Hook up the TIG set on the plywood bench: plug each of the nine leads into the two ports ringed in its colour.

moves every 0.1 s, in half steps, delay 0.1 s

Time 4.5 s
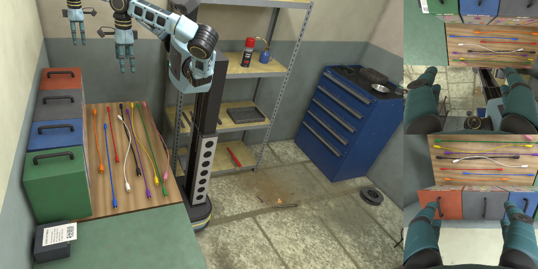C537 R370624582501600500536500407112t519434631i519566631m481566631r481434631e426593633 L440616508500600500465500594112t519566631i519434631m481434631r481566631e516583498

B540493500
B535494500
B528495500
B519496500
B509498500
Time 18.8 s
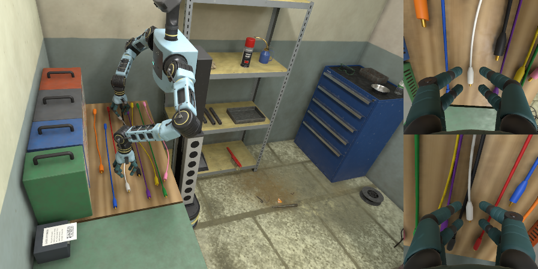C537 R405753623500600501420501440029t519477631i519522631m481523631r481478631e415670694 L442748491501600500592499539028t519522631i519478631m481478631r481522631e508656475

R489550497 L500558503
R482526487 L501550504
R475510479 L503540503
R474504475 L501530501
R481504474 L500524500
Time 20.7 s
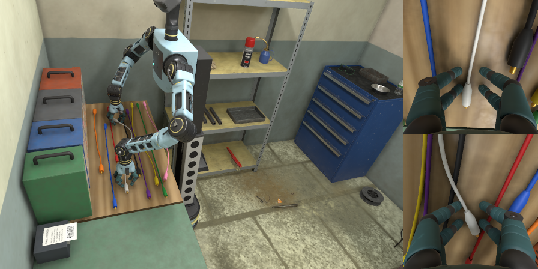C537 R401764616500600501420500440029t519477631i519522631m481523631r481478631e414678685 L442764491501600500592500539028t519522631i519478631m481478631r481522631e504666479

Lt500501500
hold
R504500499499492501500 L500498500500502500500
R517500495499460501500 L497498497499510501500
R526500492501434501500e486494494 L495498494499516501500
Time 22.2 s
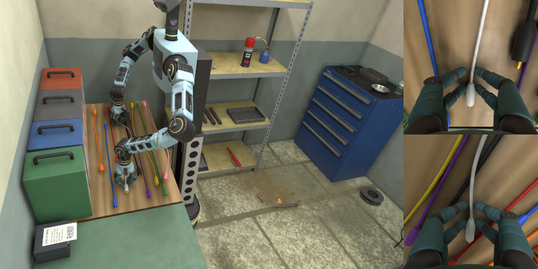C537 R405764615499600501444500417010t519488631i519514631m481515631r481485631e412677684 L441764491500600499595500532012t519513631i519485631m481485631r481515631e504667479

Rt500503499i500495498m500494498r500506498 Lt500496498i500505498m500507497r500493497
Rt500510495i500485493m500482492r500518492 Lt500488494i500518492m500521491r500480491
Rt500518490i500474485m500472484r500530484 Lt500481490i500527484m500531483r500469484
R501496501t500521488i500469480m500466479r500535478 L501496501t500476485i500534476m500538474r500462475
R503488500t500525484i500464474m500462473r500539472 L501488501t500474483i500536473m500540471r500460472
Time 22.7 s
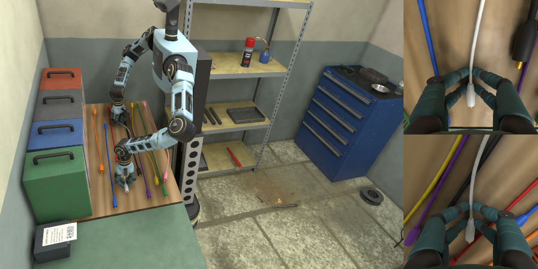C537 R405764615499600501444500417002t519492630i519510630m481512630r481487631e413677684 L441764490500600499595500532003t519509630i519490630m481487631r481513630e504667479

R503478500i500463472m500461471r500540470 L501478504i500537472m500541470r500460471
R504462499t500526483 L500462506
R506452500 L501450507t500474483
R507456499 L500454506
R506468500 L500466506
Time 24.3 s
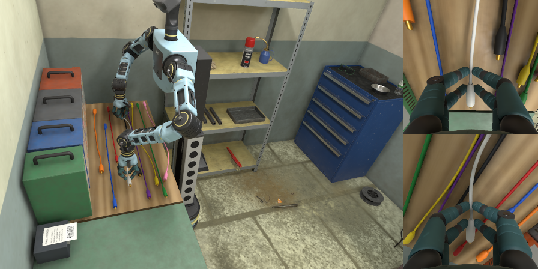C537 R410752614499600501440500420001t519492630i519509630m481512630r481488631e412674687 L446751492500600499595501532002t519509630i519491630m481487631r481512630e509657475

R602480506500538500500 L620480509
R613490507499542499500 L628490509
R617500506499544499500e538530500 L630498508
R614506506499544499500 L631504506500498497500
R610512507500542500500 L629508506
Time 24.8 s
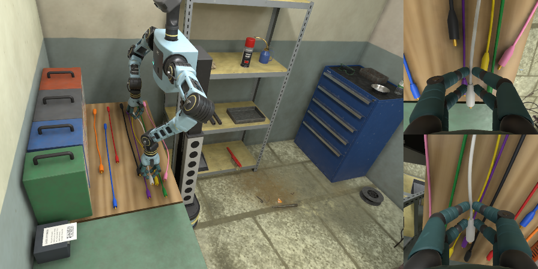C537 R433749615499600500419500442001t519492630i519509630m481512630r481488631e419679689 L473749493500600499594501533002t519509630i519491630m481487631r481512630e517636474

R595524508500534500500 L617518506
R576538508500522500500 L603528505
R552548509499512499500 L579542503
R532550508 L558552501
R517544506 L533550500
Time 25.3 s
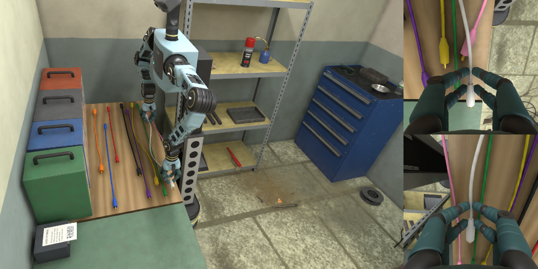C537 R451756617499600501409500459001t519492630i519509630m481512630r481488631e429686688 L496755494500600499594500534002t519509630i519491630m481487631r481512630e519629474

R507536504 L518540499
R503530503 L506532500
R500524503 L503524500
L501514501
hold
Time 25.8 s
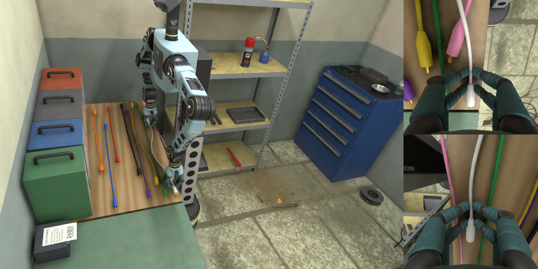C537 R452764617500600501409500460001t519492630i519509630m481512630r481488631e431687687 L500763493501600499594499534002t519509630i519491630m481487631r481512630e519637474

hold
L500500503
hold
Rt500525484i500464473m500462472r500539471 Lt500474484i500536473m500540471r500461472
Rt500515491i500475484m500473483r500528483 Lt500484490i500525484m500529482r500472483
Rt500496498i500498497m500496496r500504496 Lt500503498i500502497m500506496r500495496
Rt500484501i500514501m500512500r500488500 Lt500515501i500486501m500489500r500511500
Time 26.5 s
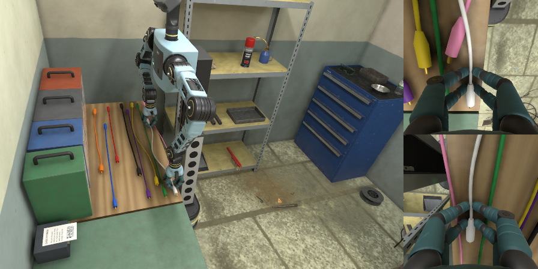C537 R452764617500600500409500460002t519491630i519509629m481512630r481488631e431687687 L500764493501600499594499534003t519509630i519491629m481487631r481512630e519638474

Rt500483502i500518502m500514501r500486500 Lt500517502i500482502m500487501r500513501
Rt500486502i500517503m500515502r500486501 Lt500514502i500483503m500486501r500514501
Rt500495501i500508501m500507501r500494501 Lt500505501i500492501m500494501r500507501
Ri500502500m500501500 Li500498500r500502500
R501498501t500501500m500499500r500501500 L501496501t500499500m500501500r500499500
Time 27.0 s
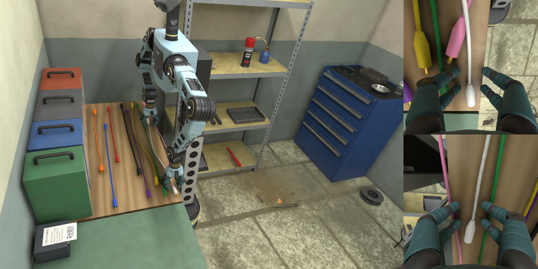C537 R452764617500600500409500460036t519474631i519526631m481526631r481474631e431687687 L500764493501600499594499534036t519526631i519474631m481474631r481526631e519638474

R501490501 L501486501
R500478503 L497472503
R493456504t500508498i500488497m500488497r500512497e484490507 L484450507t500492498i500511497m500512497r500489497
R476442506501500501500t500501500i500499500m500499500r500501500e478482512 L464434511t500499500i500501500m500502500r500499500
R444442511500502503500t500511497i500483495m500483495r500517495e468470519 L428440523499500501500t500489497i500516496m500516495r500484496
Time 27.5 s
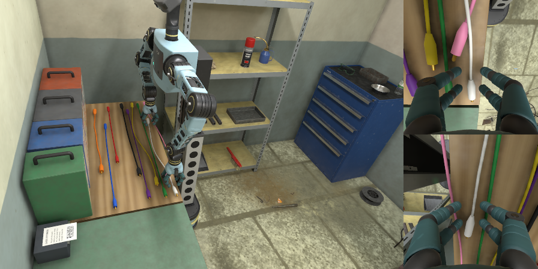C537 R452759617500600500409500460026t519478630i519521630m481521630r481479630e430687688 L498758494501600499594499534027t519522630i519479630m481479630r481521630e519633474

R415452514500504503500t500499501i500503501m500503501r500497501 L398456532t500501501i500498501m500497501r500502501
R393464517501504504500t500498501 L380468538497500503500
R385470517500504506500 L374472538i500493502r500507502
R383474518500504506500 L373476539
R383476518498506507500 L373478539498502504500
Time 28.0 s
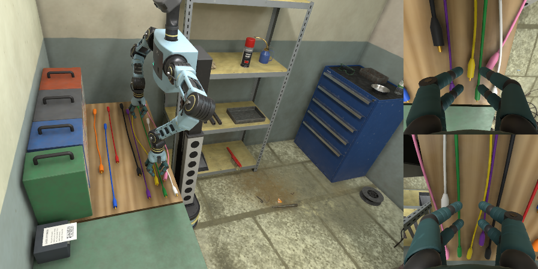C537 R431749620497600500408497462027t519478631i519522630m481522631r481478631e422678693 L475749500500600497594501534027t519522631i519479631m481478631r481521631e518635474

R383478518500506508500 L375478539
R383478518500506508500 L375478539496502504500
R383478518500506508500 L375478539
R383480518500506508500 L375478539496500504500e427594521
R385480520 L375480539
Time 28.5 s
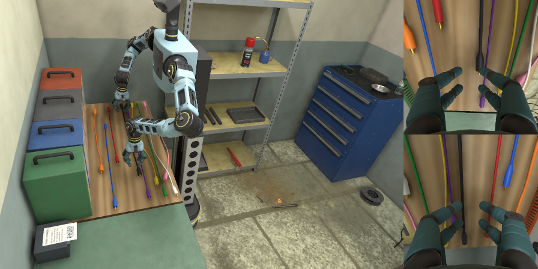C537 R404744624492600500406492466029t519478631i519523631m481523631r481478631e417669697 L446744509498600496594503533028t519522631i519478631m481478631r481522631e510657476

R385480520500504506500 L375480539497502503500
R385480520500506508500 L375482539497502503500
R388482517 L377482538
R399484515500504506500e478490488 L387484537498500504500
R416488513500504506500 L403486530498500504500
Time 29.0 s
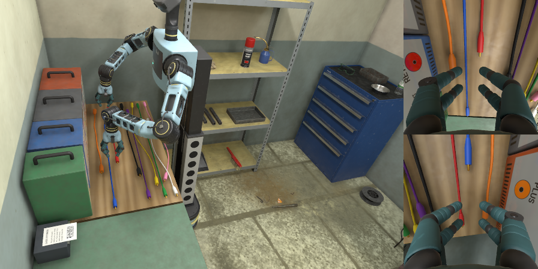C537 R378740628487599501405488470029t519478631i519523631m481523631r481478631e413664696 L418740517497600494595504532028t519522631i519478631m481478631r481522631e489675484

R440490509 L430492522
R463494507 L456494514
L480496508
R496498501
R501498499
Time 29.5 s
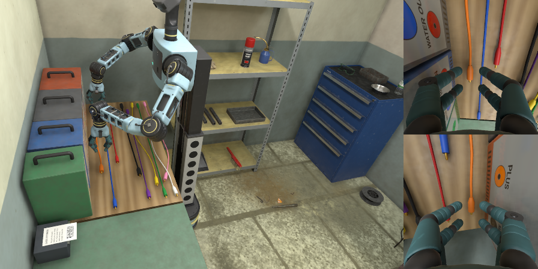C537 R367739630486599501405486471029t519478631i519523631m481523631r481478631e410663694 L404738522496600493595506532028t519522631i519478631m481478631r481522631e475679490

L504500499499500501500
hold
L503500500
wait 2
L503500497
R504498499
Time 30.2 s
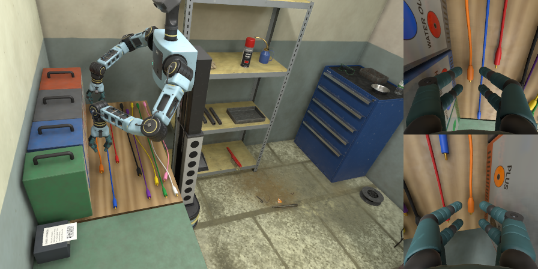C537 R366739630485599501405486471029t519478631i519523631m481523631r481478631e410663694 L405739522496600493594507532028t519522631i519478631m481478631r481522631e475679490

hold
hold
hold
R500508500 L501506499
R500522500 L502516496501500499500
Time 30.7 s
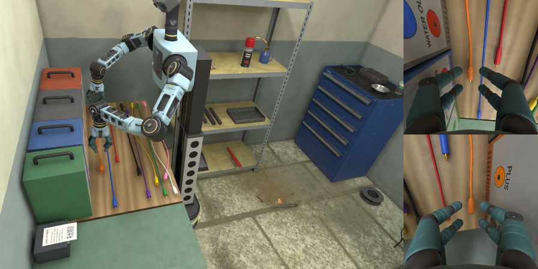C537 R367739630485599501405486471029t519478631i519523631m481523631r481478631e410663694 L405739521495600493594507532028t519522631i519478631m481478631r481522631e475679490

R497546500 L500532494502500496500
R494566500500500503500 L499548493502500496500
R490578498 L496566490503500494500
R490580498500502503500 L495578488503500494500
R492570497 L498576489503500494500
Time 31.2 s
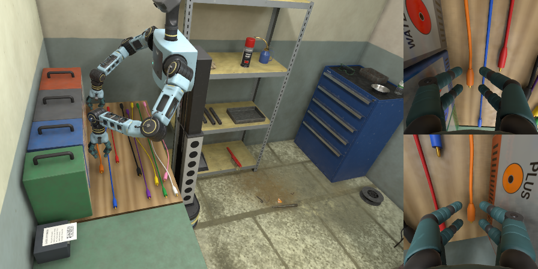C537 R365752629485599501405486471029t519478631i519523631m481523631r481478631e410668691 L404749520499600494595503532028t519522631i519478631m481478631r481522631e474681493

R496556498 L500566494
R500540500502500496500 L503550497
R504528502503500489500 L503536497
R507518502505500482500 L503526500
R507510502506500478500 L501520499500500500500
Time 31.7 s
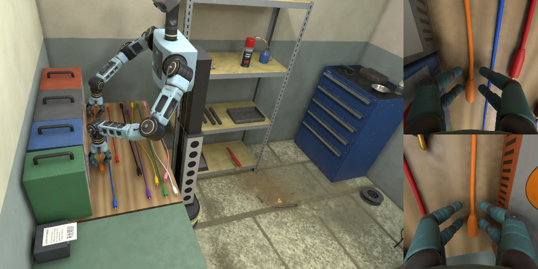C537 R364763629489599502405490472029t519478631i519523631m481523631r481478631e410674685 L403762518501600495595500532028t519522631i519478631m481478631r481522631e472684497

R506504500505500482500
hold
L501502501
hold
hold
